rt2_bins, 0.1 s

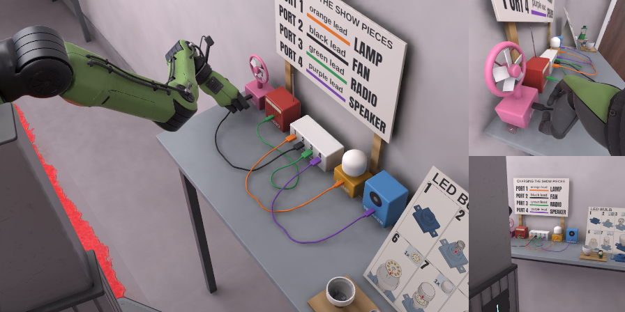R 314 -616 25, 11 -51 -86, -98 -22 0, 6, tips 17 32 106, 18 63 107, 7 43 70, -10 39 63. Base. Camera -837 -259 1127, 65 -18 -74, -35 -93 -8

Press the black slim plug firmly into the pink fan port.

0 127 129 133 126 128 128 213 128 128 128 128 127 128 128 128 128 128 128 128 128 128 128
